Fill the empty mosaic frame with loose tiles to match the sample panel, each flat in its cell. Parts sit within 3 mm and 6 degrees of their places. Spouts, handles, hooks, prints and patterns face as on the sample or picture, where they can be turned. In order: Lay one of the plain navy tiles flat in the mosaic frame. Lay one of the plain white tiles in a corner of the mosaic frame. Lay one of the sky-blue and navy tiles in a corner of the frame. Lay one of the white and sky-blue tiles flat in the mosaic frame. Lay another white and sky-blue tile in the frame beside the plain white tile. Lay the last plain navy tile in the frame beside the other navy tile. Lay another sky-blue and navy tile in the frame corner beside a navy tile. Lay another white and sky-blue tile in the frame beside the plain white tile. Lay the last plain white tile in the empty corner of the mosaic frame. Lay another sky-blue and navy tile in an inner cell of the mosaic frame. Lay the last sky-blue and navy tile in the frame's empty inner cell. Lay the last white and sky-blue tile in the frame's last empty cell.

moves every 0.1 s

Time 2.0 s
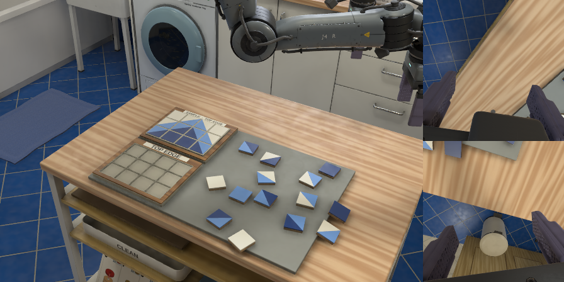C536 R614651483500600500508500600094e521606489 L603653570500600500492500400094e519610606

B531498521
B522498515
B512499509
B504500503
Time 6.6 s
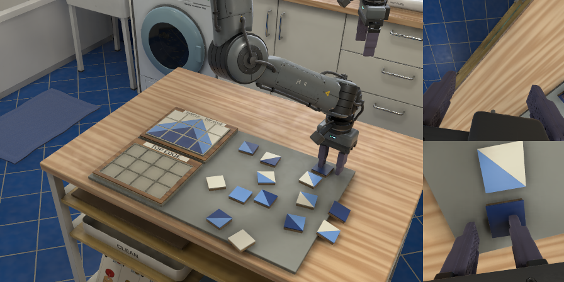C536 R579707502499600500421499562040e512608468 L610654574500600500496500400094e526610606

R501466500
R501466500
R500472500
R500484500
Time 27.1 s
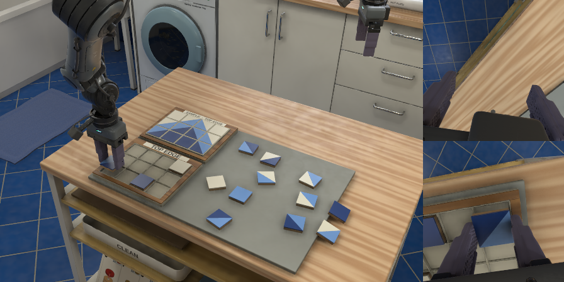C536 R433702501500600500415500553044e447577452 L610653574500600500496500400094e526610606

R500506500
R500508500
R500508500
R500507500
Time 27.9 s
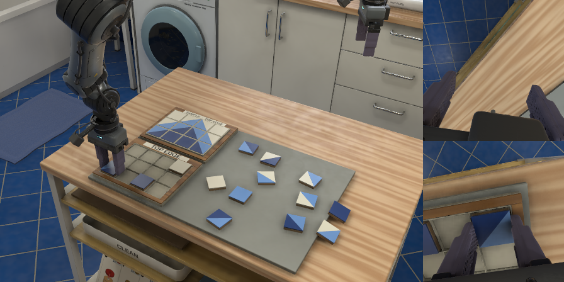C536 R433707501500600500415500553044e447579455 L610653574500600500496500400094e526610606

hold
hold
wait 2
R500499500
R501497500500500500506
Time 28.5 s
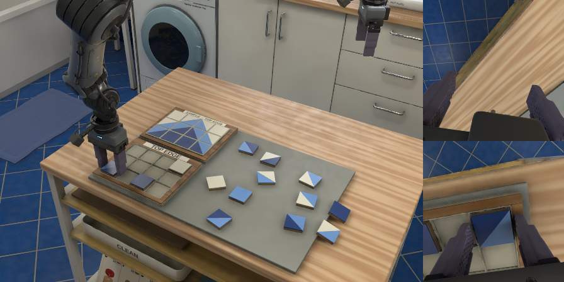C536 R433707501501600500415500553054e447579454 L610653574500600500496500400094e526610606

R504492499
R510487499
R527488498500501500500
R545491497
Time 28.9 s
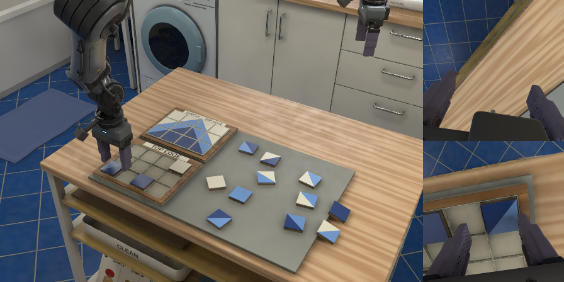C536 R439702501500600500416500554060e448577450 L610654574500600500496500400094e526610606

R559495496500502500500
R564498496
R566500496500502500500
R566500496
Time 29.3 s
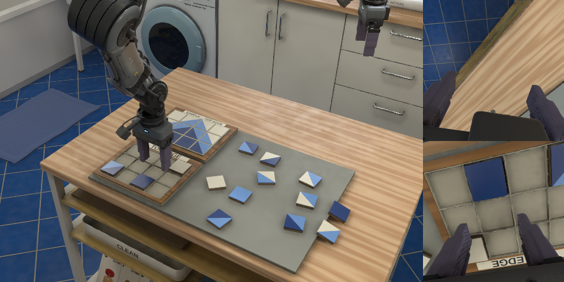C536 R466701499500600500417500556060e456578442 L610653574500600500496500400094e526610606

R566500496500502500500
R567500496500502500500
R567500496
R566500496501502500500
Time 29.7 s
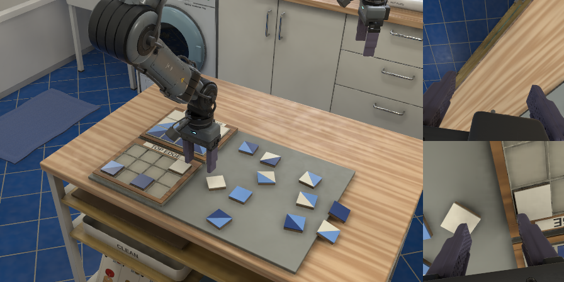C536 R496701497500600500418500558060e464583440 L610653574500600500496500400094e526610606

R566501496
R566501496500502500500
R566500496500502500500
R566501496500502500500
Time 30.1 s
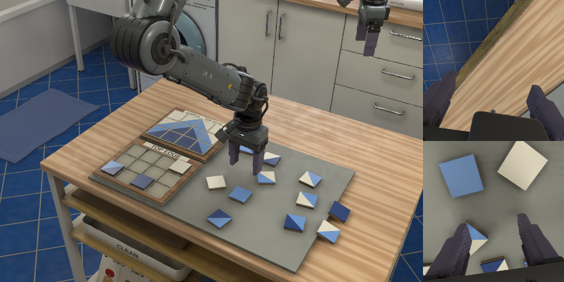C536 R521701495500600500420500560060e472592446 L610653574500600500496500400094e526610606

R566503495
R565504496500502500500
R561504497
R553504497500501500500
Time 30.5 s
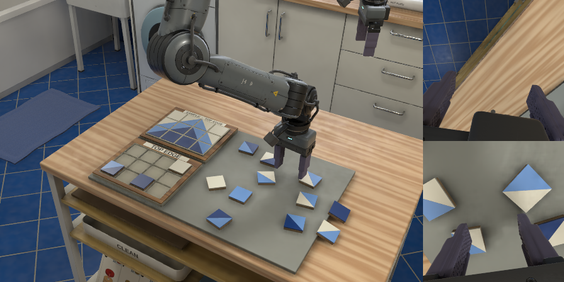C536 R550702493500600500422500562060e486603457 L610653574500600500496500400094e526610606

R536503498
R518502499
R506501499
hold
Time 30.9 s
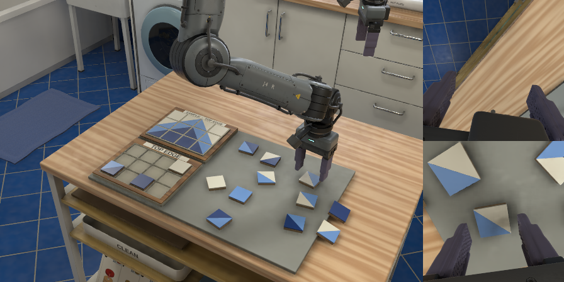C536 R564703492500600500422500563060e493606461 L610653574500600500496500400094e526610606

R500499500500501500500
hold
hold
R500504500
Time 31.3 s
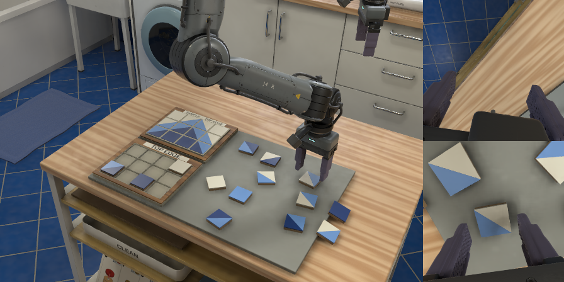C536 R564703492500600500423500563060e493606461 L610653574500600500496500400094e526610606

R500508500
R501510500
R501511500
R500509500
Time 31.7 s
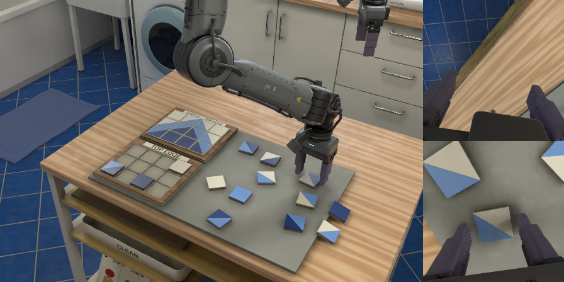C536 R564707492500600500423500563060e495606461 L610653574500600500496500400094e526610606

R499506500500500500480
R500504500
R500502500
hold
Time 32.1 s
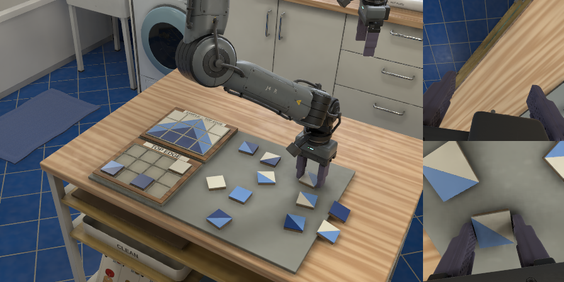C536 R564709492500600500423500563049e496606462 L610653574500600500496500400094e526610606

hold
hold
R500500500500500500495
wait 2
R500497500
R500494500
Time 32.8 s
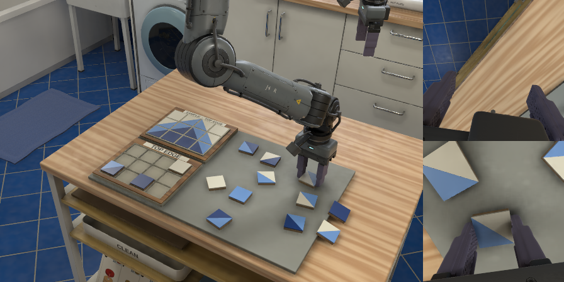C536 R564709492500600500423500563044e496606461 L610653574500600500496500400094e526610606

R497487501500501500500
R490480502500503500500
R474480505500509500500
R459484509500516500500
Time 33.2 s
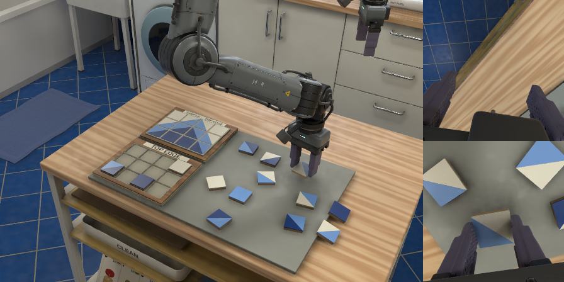C536 R559702493500600500427500568044e488605461 L610653574500600500496500400094e526610606

R447491512500521500500
R441497513500523500500
R439500513500524500500
R439500513500524500500
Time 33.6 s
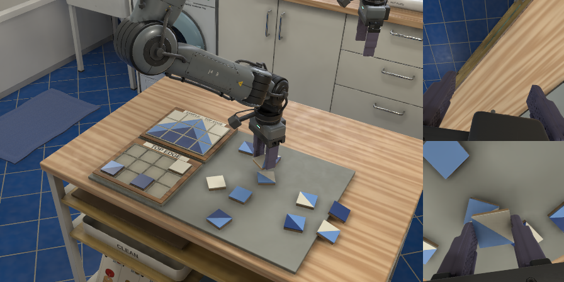C536 R534699499500600500455500589044e469597458 L610653574500600500496500400094e526610606

R439500513500523500500
R439500513500523500500
R439500513500524500500
R439500513500524500500
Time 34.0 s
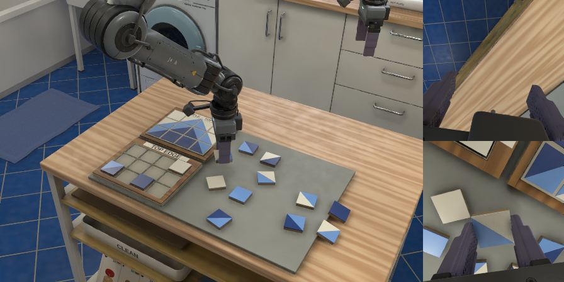C536 R503699506500600500494500600044e455588456 L610653574500600500496500400094e526610606

R439501513499524500500
R439502513499524500500
R439503514500524500500
R440505513500523500500e476482520
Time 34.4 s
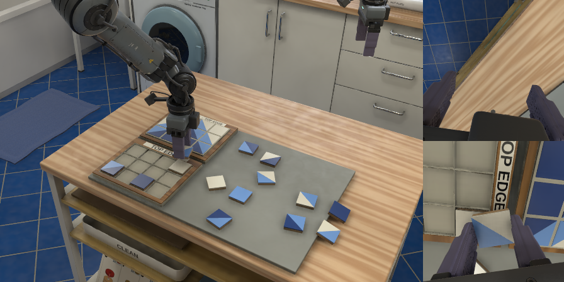C536 R476700512500600500530500595044e442579464 L610653574500600500496500400094e526610606

R444506512500522500500
R451505511500519500500e487489515
R466503508500513500500e495496506
R483502504500507500500
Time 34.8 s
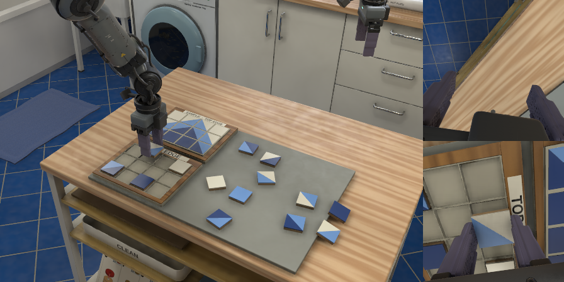C536 R458702516500600499553500585044e436575470 L610654574500600500496500400094e526610606

R495501501
R498500500
hold
hold
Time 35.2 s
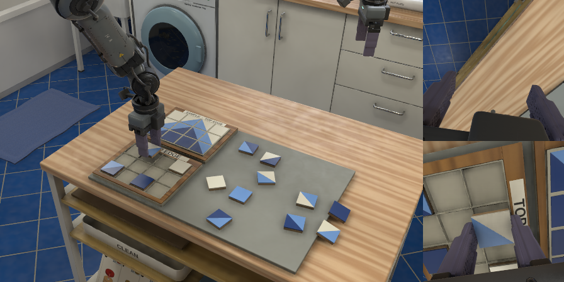C536 R457702516500600500554500584044e436574471 L610653574500600500496500400094e526610606

R500503500
R500506500
R501508500
R501508500e505507500
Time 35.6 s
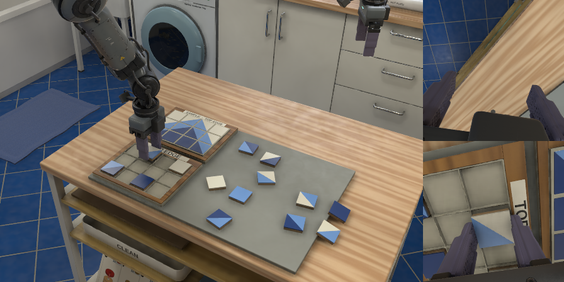C536 R457705516500600500554500584044e437576472 L610653574500600500496500400094e526610606

R500507500
R499505500
hold
R500501500500500500510
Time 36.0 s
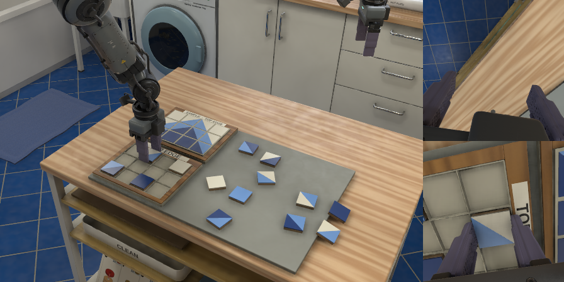C536 R457707516500600500554500584044e438578472 L610653574500600500496500400094e526610606

hold
hold
hold
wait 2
R500499500
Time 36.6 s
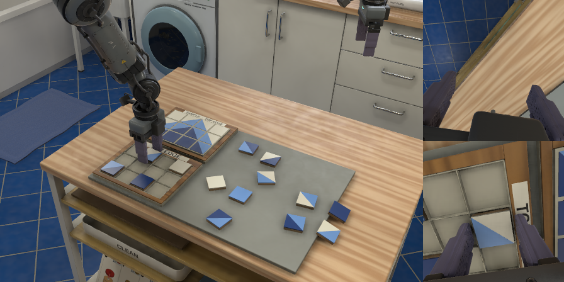C536 R457707516500600500554500584054e438578472 L610653574500600500496500400094e526610606

R501496500500500500506
R503491499
R509488498500498500500
R525488493500495500500
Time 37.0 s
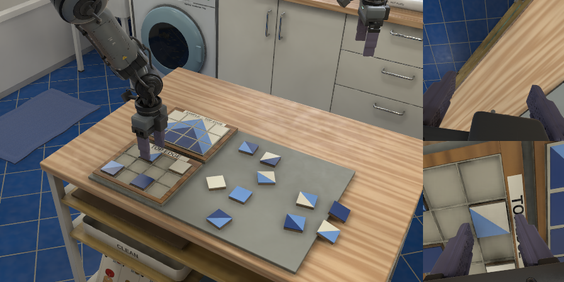C536 R460703515500600500552500586057e437576470 L610653574500600500496500400094e526610606

R540490489500492500500
R552495485500490500500
R558499485500488500500
R560500484500487500500
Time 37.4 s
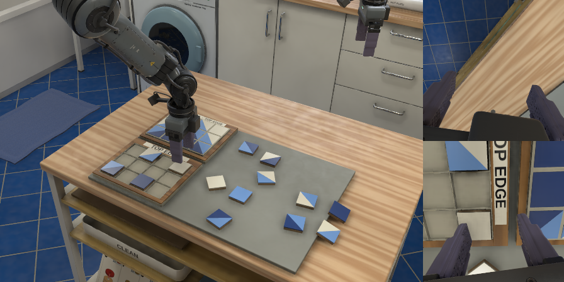C536 R484701509500600500537500593060e443580463 L610653574500600500496500400094e526610606

R560500484500488500500e525517484
R560500483500488500500
R560501483500488500500
R559503484500488500500
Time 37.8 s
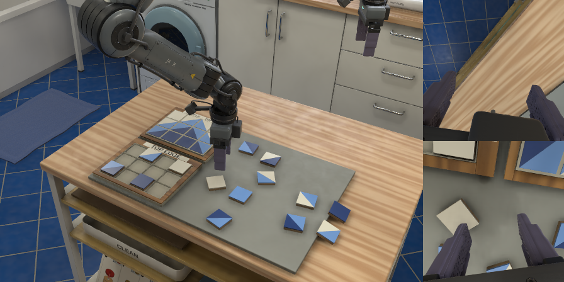C536 R510701501500600499519501598060e454588458 L610653574500600500496500400094e526610606

R559504484500488500500
R555505485500489500500
R548504487500490500500
R532503492501493500500
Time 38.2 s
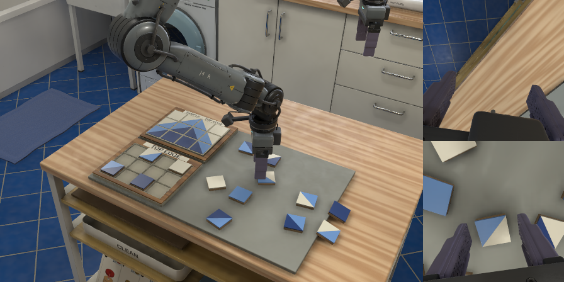C536 R533703495500600499503501600060e465596460 L610653574500600500496500400094e526610606

R517502496501497500500
R505501499500499500500
hold
R500500499
hold
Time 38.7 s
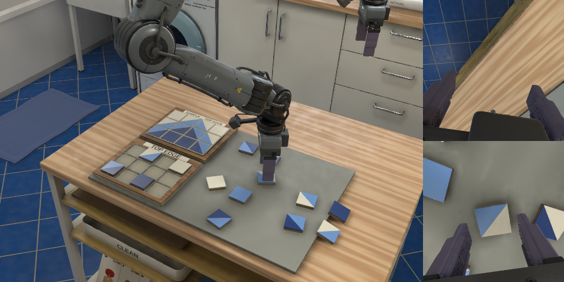C536 R535703494500600500501500600060e468598461 L610653574500600500496500400094e526610606

hold
R500504500
R500508500
R501510500
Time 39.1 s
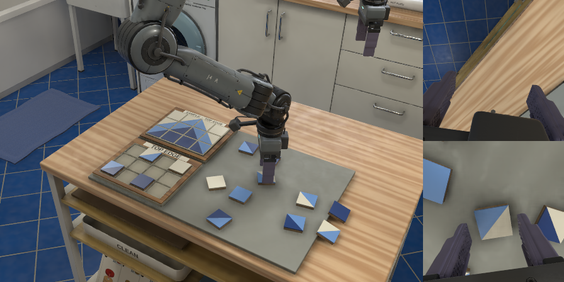C536 R535705494500600500501500600060e469599462 L610653574500600500496500400094e526610606

R500510500
R499509500
R500506501500500500480
R501503501
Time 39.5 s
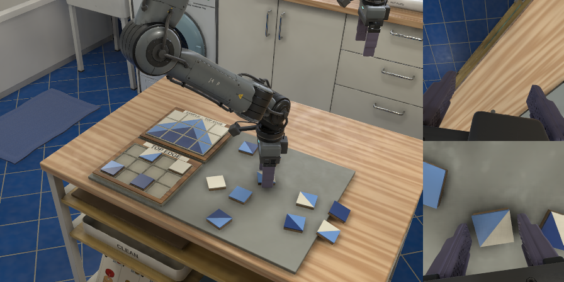C536 R535709494500600500501500600060e470600462 L610653574500600500496500400094e526610606

R500502500
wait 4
R500500500500500500495
hold
hold
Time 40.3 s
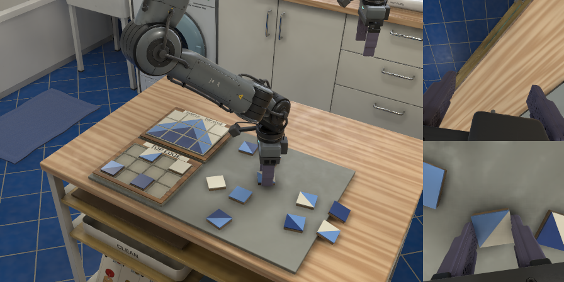C536 R535709494500600500501500600044e471600462 L610653574500600500496500400094e526610606

R500497500
R499493500
R496486500500501500500
R491480502500502500500
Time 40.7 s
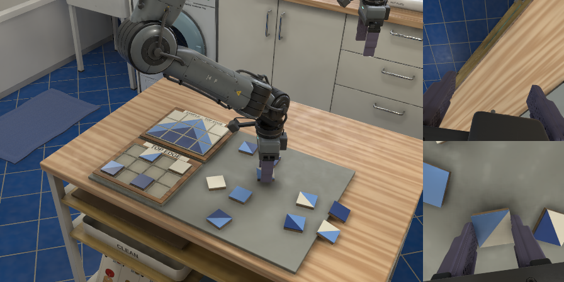C536 R534706494500600500502500600044e468599462 L610653574500600500496500400094e526610606

R475480506500506500500
R459484509500510500500e474479488
R446491512500512500500
R441497512500514500500
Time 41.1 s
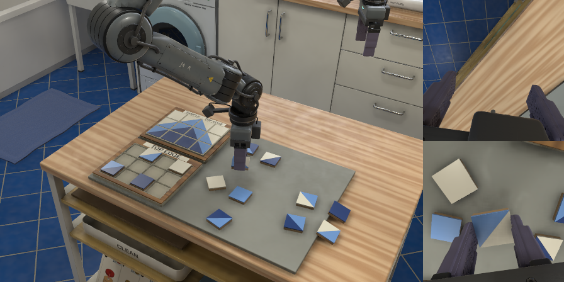C536 R518699498500600500515500599044e458590458 L610653574500600500496500400094e526610606

R438500514500515500500
R437502514500515500500
R438504513500514500500
R439505513500514500500
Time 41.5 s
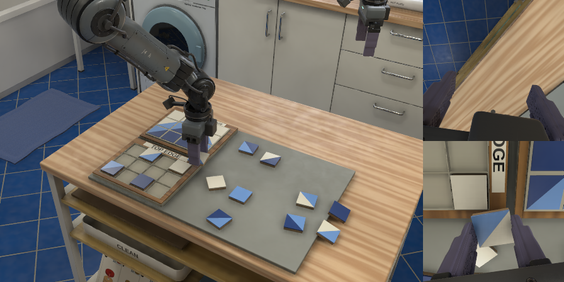C536 R491700504500600500537500593044e446581459 L610653574500600500496500400094e526610606

R443505513499513500500e481486514
R450505511500511500500
R466504507500508500500
R482502504500505501500
